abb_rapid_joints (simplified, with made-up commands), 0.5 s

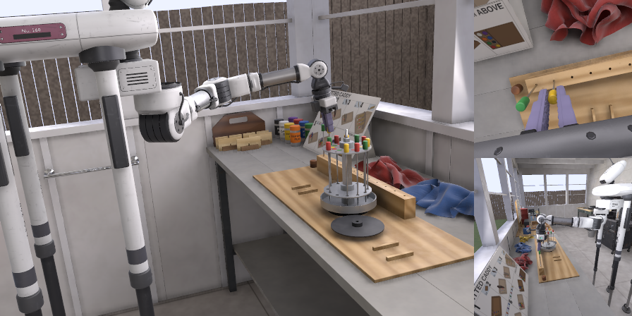R joints -55 95 85 70 89 87 -15, 866 215 1027, 18 0 -98, -1 -100 0, 13. Torso joints 684. Base. Camera 111 -1238 1376, 25 93 -26, 96 -28 -8
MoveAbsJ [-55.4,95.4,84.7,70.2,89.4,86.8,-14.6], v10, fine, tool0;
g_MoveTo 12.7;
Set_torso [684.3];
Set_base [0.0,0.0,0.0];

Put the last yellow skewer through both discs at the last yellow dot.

MoveAbsJ [-54.4,99.2,82.5,67.6,86.7,90.3,-13.6], v100, fine, tool0;
g_MoveTo 7.6;
Set_base [-0.1,-0.2,0.0];
